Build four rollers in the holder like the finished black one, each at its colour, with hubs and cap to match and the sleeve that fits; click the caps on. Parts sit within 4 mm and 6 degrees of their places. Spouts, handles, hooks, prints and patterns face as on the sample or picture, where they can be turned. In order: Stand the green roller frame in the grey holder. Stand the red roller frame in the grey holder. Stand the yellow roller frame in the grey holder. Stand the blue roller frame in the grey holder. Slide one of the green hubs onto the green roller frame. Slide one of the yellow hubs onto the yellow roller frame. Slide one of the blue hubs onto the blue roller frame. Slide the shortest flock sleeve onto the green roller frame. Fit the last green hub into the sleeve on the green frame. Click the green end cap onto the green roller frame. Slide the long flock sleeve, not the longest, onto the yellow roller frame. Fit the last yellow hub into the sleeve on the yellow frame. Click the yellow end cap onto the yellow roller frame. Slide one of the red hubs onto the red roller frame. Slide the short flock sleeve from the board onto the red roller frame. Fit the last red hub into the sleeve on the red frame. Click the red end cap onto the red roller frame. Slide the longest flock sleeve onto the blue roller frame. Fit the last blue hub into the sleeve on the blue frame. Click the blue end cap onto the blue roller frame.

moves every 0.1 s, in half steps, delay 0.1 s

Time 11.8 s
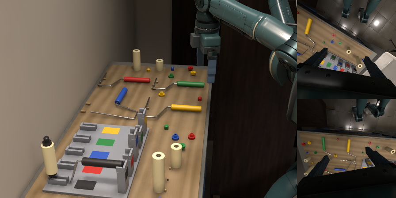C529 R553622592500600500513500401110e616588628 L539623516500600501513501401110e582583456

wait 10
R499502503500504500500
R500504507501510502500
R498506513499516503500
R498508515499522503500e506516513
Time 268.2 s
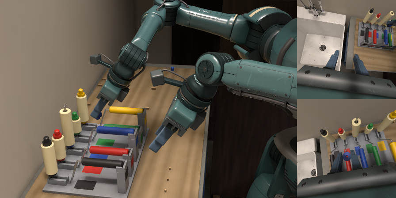C529 R454645502446584510519501598024e512589564 L500621425448584514527500596044e586570369

R427480568
R433484560
R443490549
R457502533
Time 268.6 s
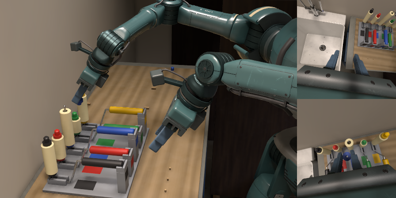C529 R439641516446584509519501598024e514590570 L500621426448584514527500596044e586570369

R469512519
R483510506
hold
hold
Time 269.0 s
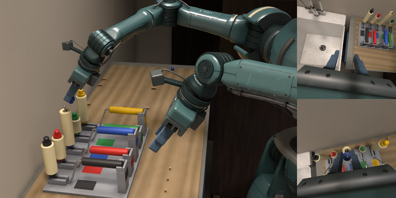C529 R434643520446584509519501598024e513592570 L500621425448584514527500596044e586570369

hold
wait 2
R496500500
R491500501
R488502500
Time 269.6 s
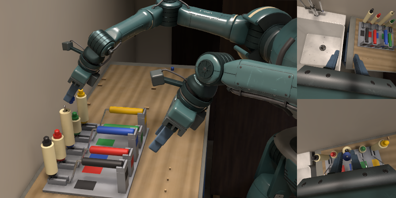C529 R434642520446584510519501598024e513592570 L500621425448584514527500596044e586570369

R488502500e498494492
R489500502
R491500501
R491502501
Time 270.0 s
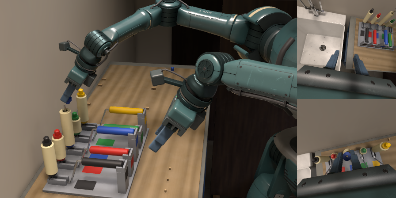C529 R431643520446584510519501598024e513591568 L500621425448584514527500596044e586570369

R489502502
R489504502
R491504501
R493506500
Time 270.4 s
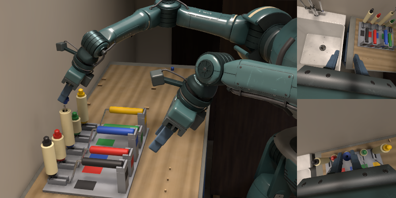C529 R429643520446584509519501598024e512591567 L500621425448584514527500596044e586570369

R496508500
R498510501
R500510500
R500512500
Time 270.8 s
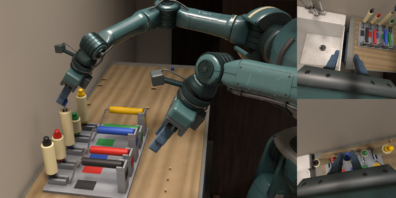C529 R428645520446584510519501598024e512592566 L500621425448584514527500596044e586570369

R500512500
R500512500
R500510500
R500510500
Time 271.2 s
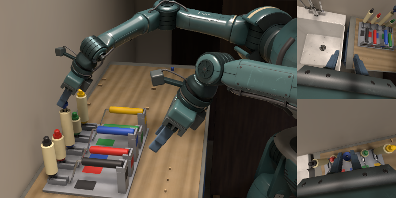C529 R428647520446584509519501598024e512593566 L500621425448584514527500596044e586570369

R500510500
R500510500
R500510500
R500512500
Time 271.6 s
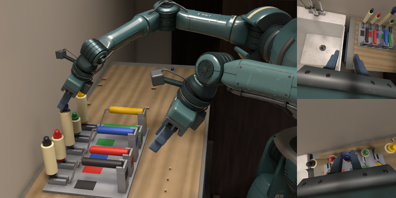C529 R428650520446584510519501598024e511594566 L500621425448584514527500596044e586570369

R500512500
R500514500
R501518502
R501518502
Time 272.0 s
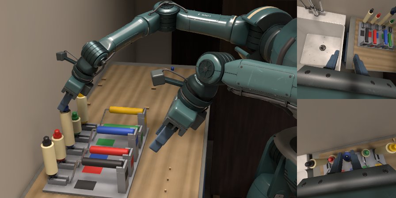C529 R428651520445583510519501598024e511595566 L501621425448584514527500596044e586570369

R501522502501500497500
R501522502
R501522502
hold
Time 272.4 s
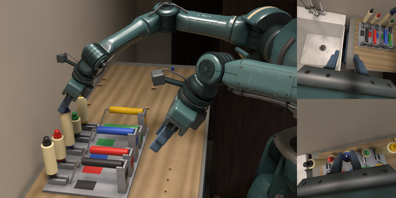C529 R428652520445583510519501598024e511596566 L501621425447584514527500596044e586570369

R499522503
R498502501501500497500
R499502503
hold
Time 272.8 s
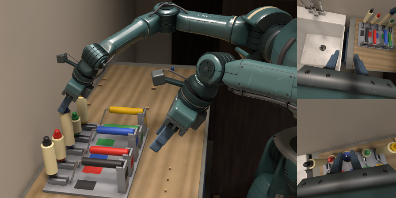C529 R428652520445583510519501598024e511596566 L501621425448584514527500596044e586570369

hold
hold
hold
R499504503502500499515
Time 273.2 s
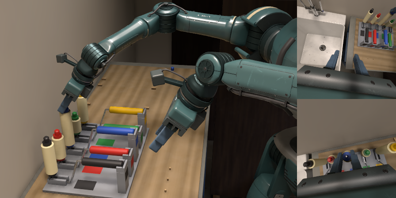C529 R428652520446583509518501598024e511596566 L501621425448584514527500596044e586570369

hold
R500502500
hold
R500490500
